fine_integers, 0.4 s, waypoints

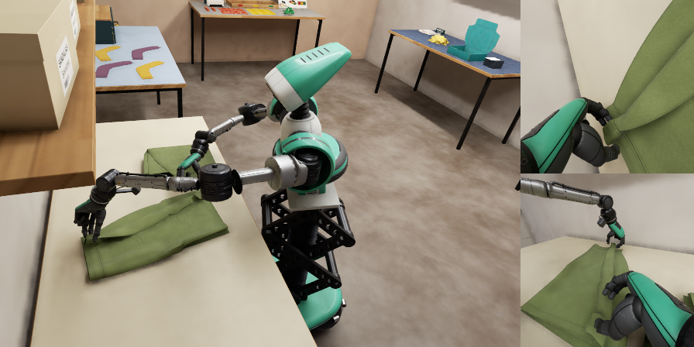R 446 37 864, -27 59 -76, 84 53 11, 43, tips 15 18 125, 23 76 126, 6 76 126, -10 40 66, -22 39 60. L 733 317 850, 8 54 -84, -66 66 36, 42, tips 15 -18 125, 23 -75 126, 7 -75 126, -10 -40 66, -21 -39 59. Base. Camera 276 1220 1748, -6 -83 -56, -100 1 9
44636,3711,86386,-11757,-22279,-5662,4294,1514,1765,12464,2349,7554,12556,628,7563,12581,-1011,4008,6599,-2163,3895,5952,73330,31691,85047,-9565,26069,7181,4186,1471,-1845,12456,2349,-7519,12553,666,-7542,12555,-988,-4033,6600,-2102,-3946,5897,0,0,0

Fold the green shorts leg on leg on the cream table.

44951,5663,87035,-11882,-23473,-5055,5234,1493,1438,12467,2350,7972,12555,630,7945,12585,-1016,3999,6602,-2145,3948,5963,73251,31985,85160,-9362,26409,5947,4652,1471,-1645,12456,2351,-7809,12553,666,-7742,12554,-992,-4036,6602,-2147,-3957,5847,0,1,-3
